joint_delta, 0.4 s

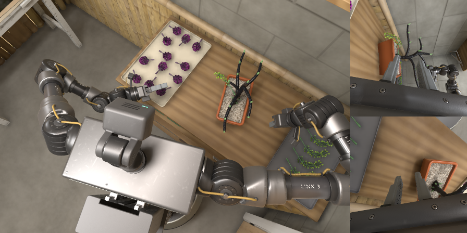R joints 130 79 -132 127 -74 11 -63, 366 -439 975, 5 20 -98, -35 92 17, 27. L joints 57 44 -122 127 48 -11 -74, 422 58 947, 54 -84 -3, -30 -23 93, 36. Torso joints 744. Base. Camera 15 -151 1983, 26 11 -96, 28 -96 -4

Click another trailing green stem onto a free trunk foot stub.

R351576518396531431224500 L501500500501500499500500 T499 B500500500
